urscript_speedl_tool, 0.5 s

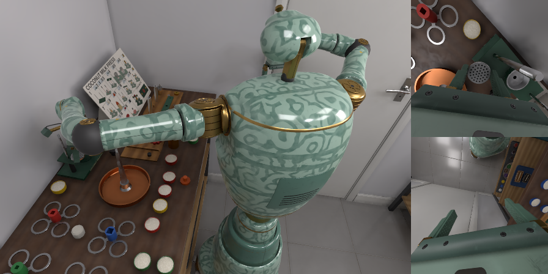R 345 609 1077, 0 100 0, -96 0 -28, 110. L -469 758 721, -16 99 -6, -36 0 93, 50. Base. Camera 892, 3 67 74, 100 -4 0

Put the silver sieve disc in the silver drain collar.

speedl(in_tool([0.000, 0.000, 0.000, 0.00, 0.00, 0.00]), a=5) # right
rq_move(0) # right
speedl(in_tool([-0.034, 0.152, -0.024, 0.03, 0.01, -0.17]), a=5) # left
rq_move(161) # left
set_base([0.000, 0.000, 0.000])
